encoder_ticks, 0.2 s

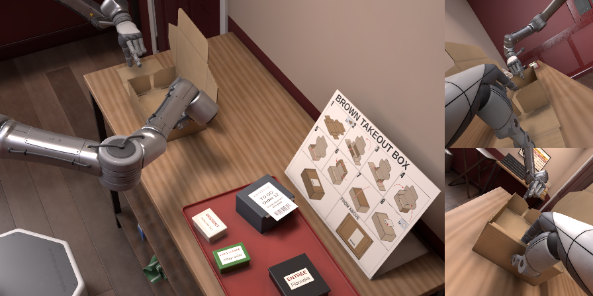R joints 65 54 -66 86 123 -53 -60, 670 -147 56, 1 22 -98, 3 98 22, 0, tips 18 43 131, 18 61 134, 7 49 68, -12 46 60. L joints 74 58 -110 72 15 60 60, 649 190 74, -7 -55 -83, -9 83 -54, 71, tips 9 9 133, 17 -108 135, 7 -47 82, -10 -42 76. Torso joints 716. Base. Camera 162 -1462 1333, 32 64 -70, 89 -45 -1
2793,2657,1297,3025,3449,1450,1366,0,18,43,131,18,61,134,7,49,68,-12,46,60,2888,2710,794,2869,2216,2734,2726,71,9,9,133,17,-108,135,7,-47,82,-10,-42,76,716,0,0,2048

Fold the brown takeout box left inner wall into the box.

2783,2642,1292,3008,3445,1452,1356,0,21,76,114,24,28,115,7,49,68,-12,46,60,2908,2707,769,2842,2202,2740,2735,64,10,4,134,16,-106,135,7,-47,80,-11,-43,72,715,0,0,2048
